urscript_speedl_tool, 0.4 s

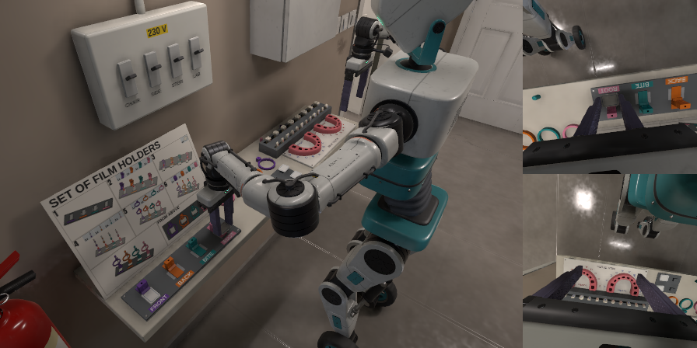R 347 573 1148, 0 100 0, -59 0 -81, 128. L -101 743 673, 0 100 1, -60 1 -80, 40. Base. Camera 795, 1 63 78, 100 -2 0

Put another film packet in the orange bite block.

speedl(in_tool([0.000, 0.000, 0.000, 0.00, 0.00, 0.00]), a=5) # right
rq_move(0) # right
speedl(in_tool([-0.012, 0.231, 0.011, 0.00, 0.00, 0.00]), a=5) # left
rq_move(180) # left
set_base([0.000, 0.000, 0.000])
